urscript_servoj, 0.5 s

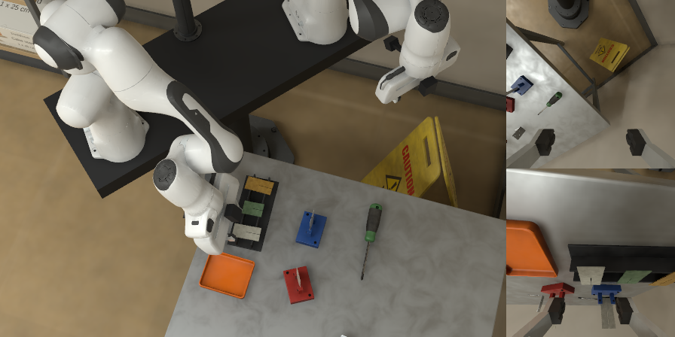R joints 34 -2 -17 148 64 15 -89, 536 -245 78, 35 35 -87, -71 70 0, 57. L joints 15 -8 -2 111 0 77 13, 566 245 322, 0 0 -100, 0 100 0, 80. Camera 1180 -481 1869, -38 18 -91, 53 84 -5
servoj([0.5894, -0.0293, -0.2949, 2.5864, 1.1228, 0.2562, -1.5522]) # right
rq_move(73) # right
servoj([0.2596, -0.1402, -0.0341, 1.9452, -0.0040, 1.3357, 0.2267]) # left
rq_move(0) # left

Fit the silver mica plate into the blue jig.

servoj([0.5973, 0.0452, -0.2832, 2.5394, 1.2396, 0.2531, -1.6417]) # right
servoj([0.2603, -0.1398, -0.0332, 1.9449, -0.0050, 1.3362, 0.2282]) # left
